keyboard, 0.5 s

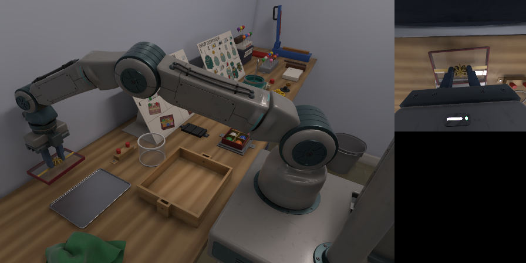R -422 557 617, 0 100 0, 44 0 90, 31. Base. Camera 636, 3 56 83, 100 -6 0

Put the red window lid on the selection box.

> d59 r43 w22 x3
